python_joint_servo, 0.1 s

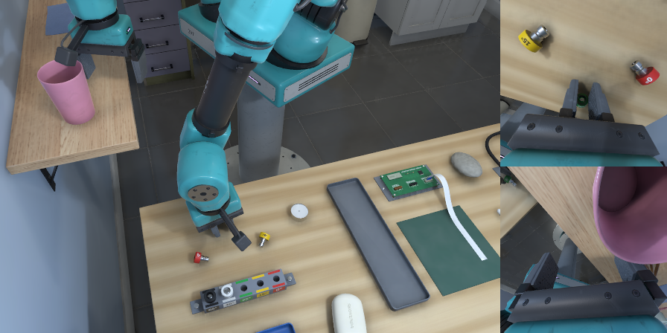R joints -45 45 100 -19 50 15, 510 146 272, 0 0 -100, 70 -72 0, 94. L joints 21 42 124 -57 26 -72, 475 421 24, -14 0 -99, 95 -28 -14, 20. Camera 702 786 717, -41 -50 -76, -77 63 0
right.servo_j([-0.779, 0.791, 1.753, -0.323, 0.875, 0.253])
right.gripper.move(0.094)
left.servo_j([0.369, 0.727, 2.159, -0.988, 0.460, -1.262])
left.gripper.move(0.020)

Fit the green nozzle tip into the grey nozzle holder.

left.servo_j([0.376, 0.686, 2.181, -1.003, 0.418, -1.316])
left.gripper.move(0.000)
